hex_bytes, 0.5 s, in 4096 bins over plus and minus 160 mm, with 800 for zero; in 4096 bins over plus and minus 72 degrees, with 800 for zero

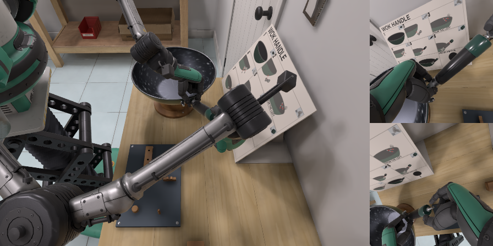R 79 414 343, -34 48 81, 48 83 -29, 18, tips 16 23 124, 15 70 125, 7 44 74, -10 40 66, -21 39 59. L 20 494 476, 9 98 -19, -92 1 -40, 0, tips 16 -38 123, 16 -55 125, 7 -45 63, -10 -44 55, -23 -42 51. Base. Camera 646, -1 78 62, 100 1 0

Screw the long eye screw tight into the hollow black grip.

7FC8017F47FD7FA2E9CEE800800800800800800800800800800800800800800800800800800800800800FFF800800800800800800800800800800800800800800800800800800
